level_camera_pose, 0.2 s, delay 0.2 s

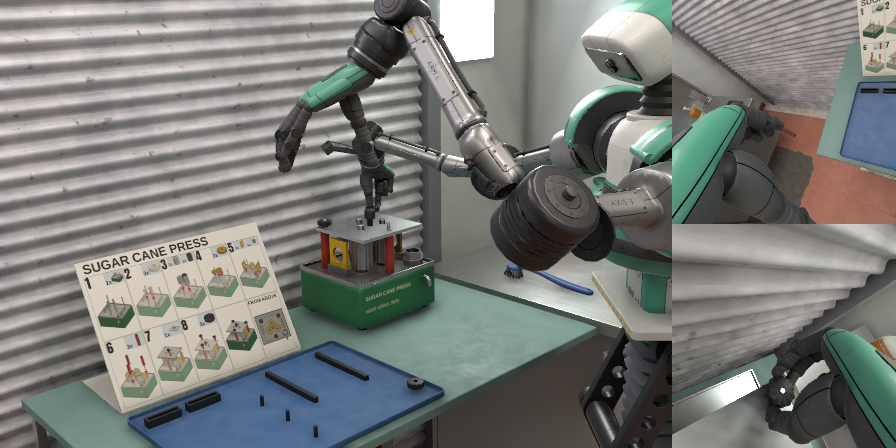R 70 509 2000, 0 100 0, 23 0 97, 29, tips 13 24 124, 25 68 126, 6 67 125, -9 39 59, -21 39 53. L -17 213 1112, 0 100 0, 100 0 -7, 96, tips 15 12 123, 21 -106 124, 4 -106 125, -13 -107 122, -28 -104 102. Base. Camera 739, -1 26 96, 100 4 0
R518627750500600500523500597029t500500500i500500500m500500500r500500500l500500500 L496553528500600500600500493096t500500500i500500500m500500500r500500500l500500500 B500500500

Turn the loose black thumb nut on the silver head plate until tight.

R518627750500600500450500587034t501499500i500504500m500504500r500500504l500500503
